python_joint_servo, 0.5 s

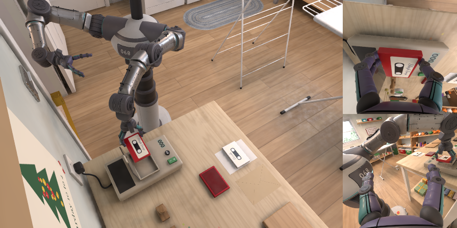R joints 145 57 27 112 28 -62 -14, 289 -109 1091, -10 99 -7, 99 9 -14, 83, tips 0 -50 96, 8 49 97, -8 49 97. L joints 116 -13 -10 39 6 -69 -39, 492 142 964, 17 14 -97, -70 71 -2, 59, tips 0 35 97, 8 -35 97, -8 -35 97. Torso joints 292. Camera 865 380 1707, -57 -14 -81, -25 97 1
right.servo_j([2.523, 1.000, 0.464, 1.947, 0.487, -1.074, -0.244])
right.gripper.move(0.083)
right.move_thumb(0.000, -0.050, 0.096)
right.move_index(0.008, 0.049, 0.097)
right.move_middle(-0.008, 0.049, 0.097)
left.servo_j([2.024, -0.219, -0.183, 0.680, 0.099, -1.197, -0.681])
left.gripper.move(0.059)
left.move_thumb(0.000, 0.035, 0.097)
left.move_index(0.008, -0.035, 0.097)
left.move_middle(-0.008, -0.035, 0.097)
torso.move(0.292)

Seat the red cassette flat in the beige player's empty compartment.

left.servo_j([2.000, -0.215, -0.185, 0.643, 0.096, -1.204, -0.679])
left.gripper.move(0.044)
left.move_thumb(0.000, 0.014, 0.095)
left.move_index(0.008, -0.020, 0.097)
left.move_middle(-0.008, -0.018, 0.097)
